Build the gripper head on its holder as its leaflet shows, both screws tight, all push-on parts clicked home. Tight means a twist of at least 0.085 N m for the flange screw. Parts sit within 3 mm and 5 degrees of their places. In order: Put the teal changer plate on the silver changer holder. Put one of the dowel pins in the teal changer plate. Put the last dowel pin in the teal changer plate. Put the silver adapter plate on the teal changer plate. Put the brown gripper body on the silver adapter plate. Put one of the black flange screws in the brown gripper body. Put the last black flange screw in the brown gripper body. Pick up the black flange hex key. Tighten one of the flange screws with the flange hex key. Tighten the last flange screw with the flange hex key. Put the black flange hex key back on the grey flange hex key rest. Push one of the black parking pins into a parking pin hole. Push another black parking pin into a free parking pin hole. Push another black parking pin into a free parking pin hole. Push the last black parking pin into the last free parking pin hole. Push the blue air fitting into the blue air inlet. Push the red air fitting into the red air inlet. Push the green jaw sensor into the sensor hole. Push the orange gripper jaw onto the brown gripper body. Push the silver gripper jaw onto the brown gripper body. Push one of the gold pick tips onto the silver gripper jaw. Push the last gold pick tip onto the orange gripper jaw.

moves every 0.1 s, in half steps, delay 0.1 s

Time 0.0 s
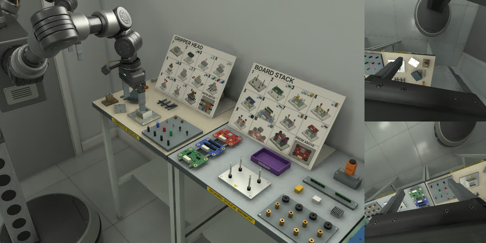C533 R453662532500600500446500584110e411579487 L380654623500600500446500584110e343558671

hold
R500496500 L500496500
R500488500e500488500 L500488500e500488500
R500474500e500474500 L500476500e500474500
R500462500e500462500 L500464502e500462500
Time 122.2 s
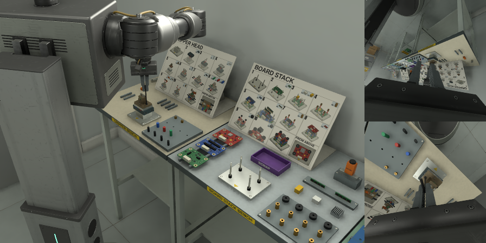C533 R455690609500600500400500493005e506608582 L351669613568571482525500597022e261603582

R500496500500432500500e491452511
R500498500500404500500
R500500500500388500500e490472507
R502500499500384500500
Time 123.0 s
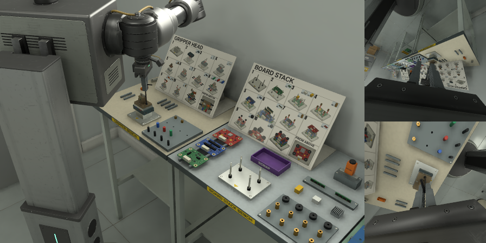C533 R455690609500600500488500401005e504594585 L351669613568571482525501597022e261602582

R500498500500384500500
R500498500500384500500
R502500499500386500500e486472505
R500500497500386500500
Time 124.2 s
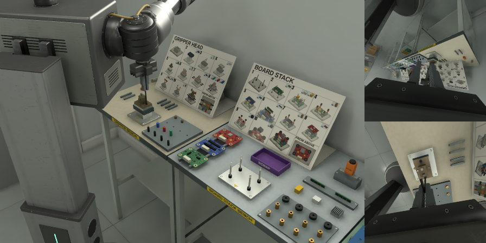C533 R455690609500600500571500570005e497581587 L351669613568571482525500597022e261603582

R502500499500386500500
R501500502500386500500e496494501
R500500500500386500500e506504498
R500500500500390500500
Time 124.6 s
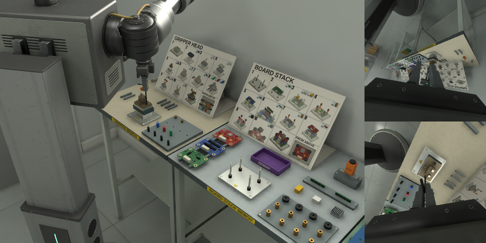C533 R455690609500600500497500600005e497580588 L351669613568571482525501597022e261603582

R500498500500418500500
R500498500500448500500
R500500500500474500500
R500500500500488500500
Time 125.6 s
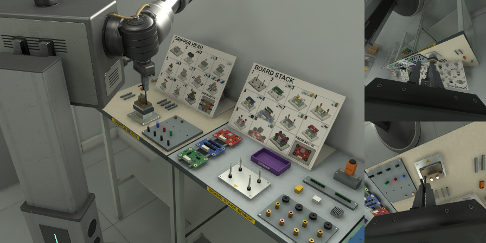C533 R455690609500600500445500583005e496579588 L351669613568571482525500597022e261603582

R502506499
R500506500
R500506500
R502508499500506500500
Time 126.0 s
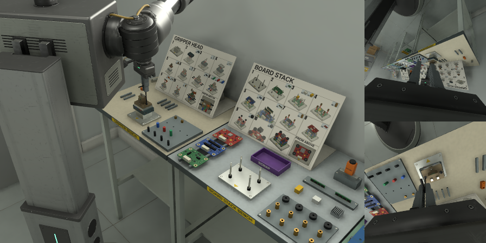C533 R455691609500600500445499584005e496580588 L351669613568571482525500597022e261603582

R502504499500514500500
R501504502497538500500
R501504502497574500500
R502506499500598500500
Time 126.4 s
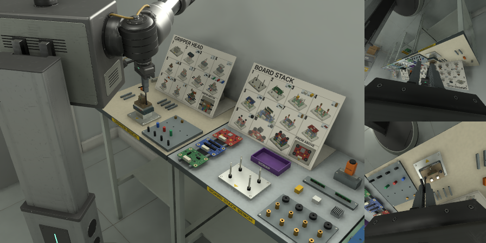C533 R455692609500600500456500590005e497582588 L351669613568571482525500597022e261603582

R500506497502606499500
R502506499500608500500
R502504499500608500500
R502506499500608500500
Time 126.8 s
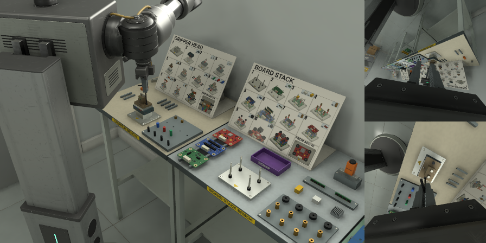C533 R455692609500600500517500599005e500587587 L351669613568571482525500597022e261603582

R502506499500608500500
R502504499500602500500
R502504499500576500500
R502506499500552500500
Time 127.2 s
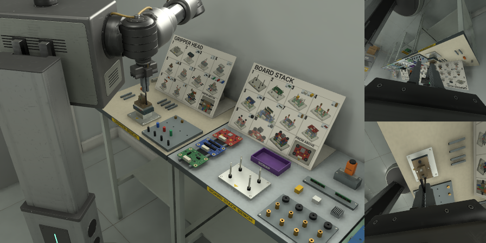C533 R455692609500600501585500553005e503592586 L351669613568571482525500597022e261603582

R502506499500538500500
R502506499500536500500
R503506500498536501500
R503506500498536501500
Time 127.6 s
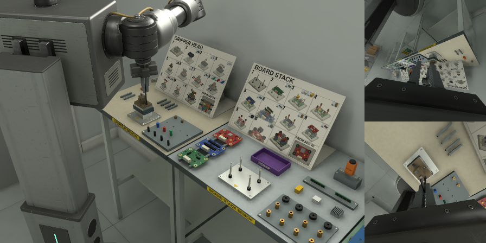C533 R455692609500600501597500523005e504594585 L351669613568571482525500597022e261603582

R500506500499556498500
R500506500499584498500
R500506500500602500500
R500506500500606500500
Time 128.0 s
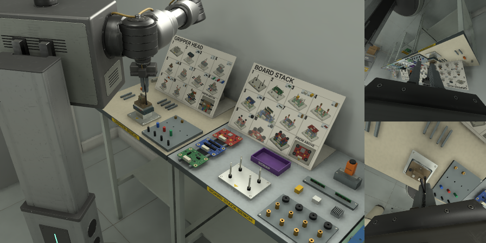C533 R455692609500600500600500491005e504597585 L351669613568571482525500597022e261603582

R502506499500606500500
R500506500500608500500
R500506500500608500500
R502506499500608500500
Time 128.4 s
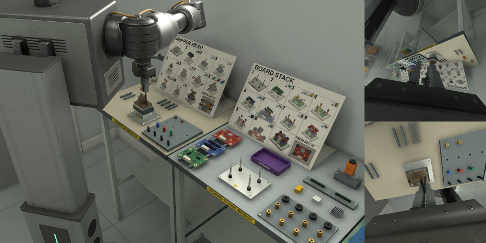C533 R455692609500600500559500419005e505602584 L351669613568571482525500597022e261603582

R502506499500608500500
R503506500498608501500
R503504500498608501500
R502506499500608500500
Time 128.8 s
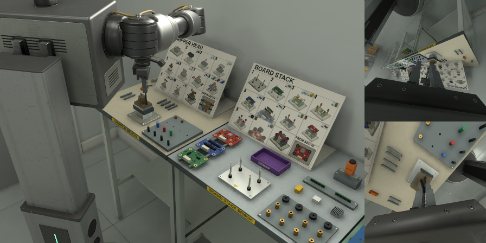C533 R455692609500600500486500401005e506607583 L351669613568571482525500597022e261603582

R502506499500610500500
R502506499500606500500
R503506500498606501500
R503506500498608501500
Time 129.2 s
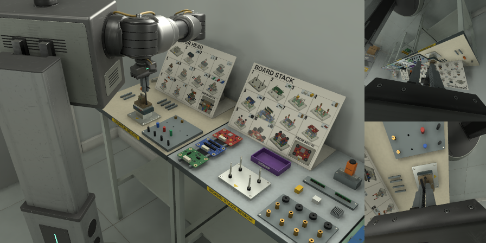C533 R455692609500600500421500438005e506611582 L351669613568571482525500597022e261603582

R502506499500604500500
R502506499500568500500
R502506499500530500500
hold
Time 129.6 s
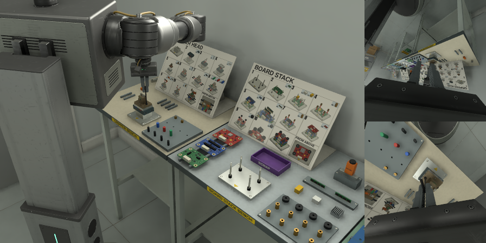C533 R455692609500600500400500499005e506611581 L351669613568571482525500597022e261603582

hold
R502498499500494500500
R502496499500490500500e501482504
R500492500499488498500e497476507
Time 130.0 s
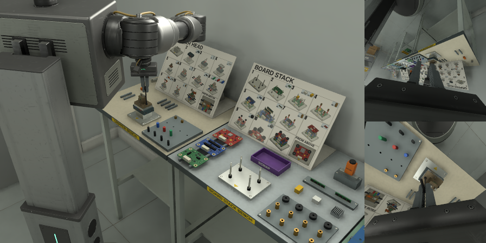C533 R455692609500600500400500501005e506611581 L351669613568571482525500597022e261603582

R500490500499488498500e496474508
R502492499500478500500e499462508
R500494500500462500500e495450511
R500496500500430500500e491452511
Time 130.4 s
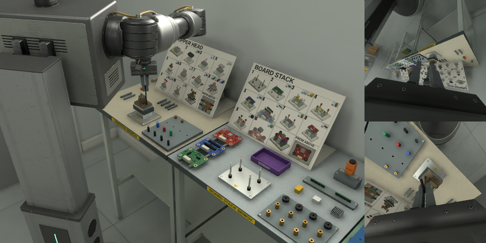C533 R455691609500600500401500490005e506606583 L351669613568571482525500597022e261603582

R500498500500404500500
R500500500500390500500e495474506
R500500500500386500500
R499498498500384500500
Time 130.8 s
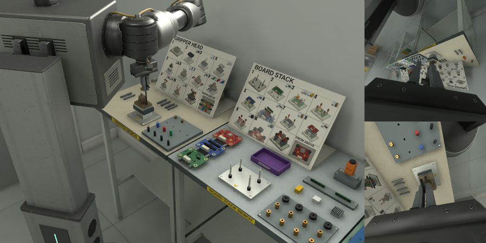C533 R455690609500600500418500442005e505598584 L351669613568571482525501597022e261603582

R500498500500386500500e492472503
R500500500500384500500
R500500500500386500500
R500502497500386500500
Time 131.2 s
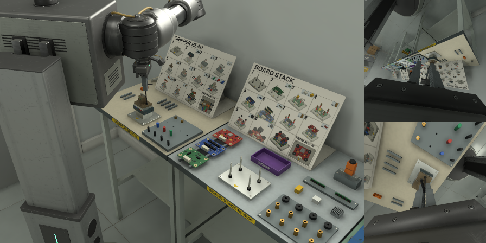C533 R455690609500600500498500400005e503592586 L351669613568571482525500597022e261603582

R500500500500384500500
R500498500500384500500e489470505
R500498500500388500500
R500498500500386500500
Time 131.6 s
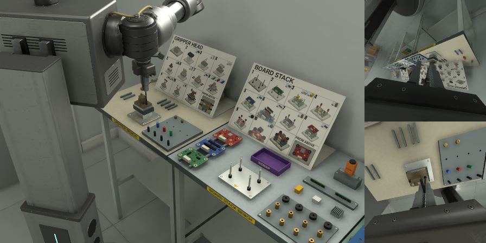C533 R455690609500600500572500431005e501588586 L351669613568571482525501597022e261603582

R500500497500386500500
R502500499501384502500
R502500499500384500500e485470503
R502500499500386500500e490482503
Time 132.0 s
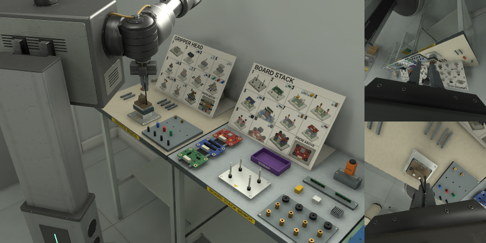C533 R455690609500600500600500506005e499584587 L351669613568571482525500597022e261603582

R500498500500384500500e496492501
R500498500500386500500
R502500499500386500500e500502500
R502500499500384500500
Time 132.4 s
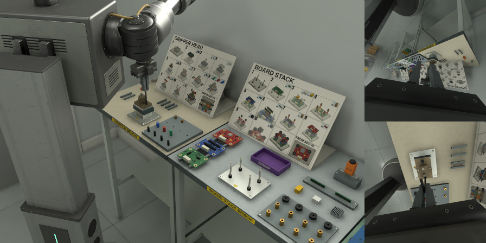C533 R455690609500600500564500577005e497580587 L351669613568571482525500597022e261603582

R502500499500384500500e506502498
R500500500500386500500e506508498
R500500500500390500500
R501500502500416500500
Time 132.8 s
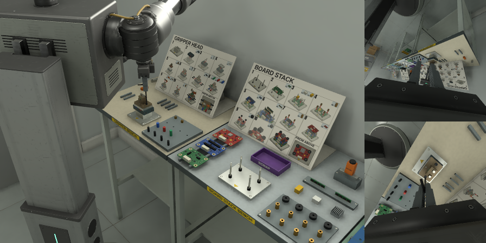C533 R455690609500600500487500599005e498581587 L351669613568571482525500597022e261603582

R500498500500448500500
R499500498500476500500
R500500500500490500500
R502500499500496500500
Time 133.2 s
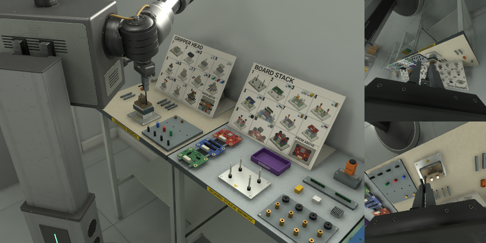C533 R455690609500600500446500584005e497580587 L351669613568571482525500597022e261603582

hold
hold
R500500500
hold
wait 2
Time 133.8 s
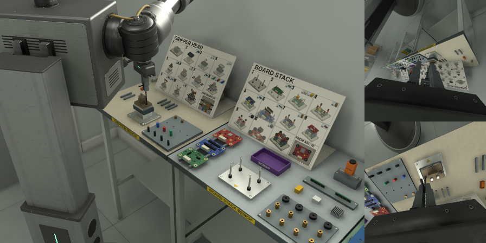C533 R455690609500600500445500583005e497580587 L351669613568571482525500597022e261603582

R498504501
R498506501
R500508500
R500506500
R500506500
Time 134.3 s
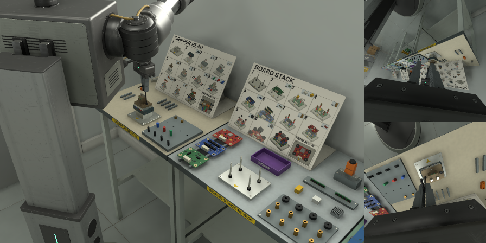C533 R455691609500600500445500583005e496581588 L351669613568571482525500597022e261603582

R500506500500506500500
R500506500500514500500
R500506500500538500500
R501506502498570501500
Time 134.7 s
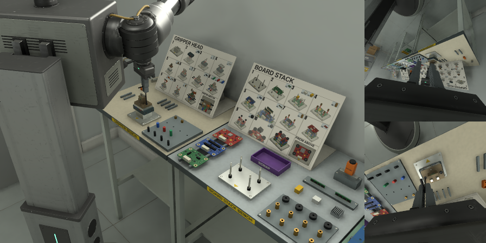C533 R455692609500600500449500586005e496581588 L351669613568571482525500597022e261603582

R501506502498592501500
R502506499501602502500
R500506497503604500500
R500506500500604500500
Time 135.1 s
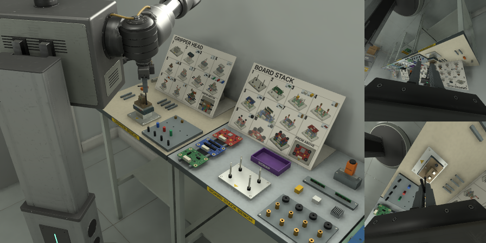C533 R455692609500600500504500600005e499586587 L351669613568571482525500597022e261603582

R500506500498604501500
R500506500500604500500
R500506500500604500500
R500506500501604502500
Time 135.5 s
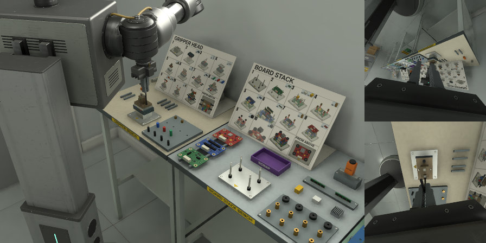C533 R455692609500600500570500571005e502591586 L351669613568571482525500597022e261603582

R500506500501604502500
R500506500500604500500
R500506500500604500500
R500504500500602500500
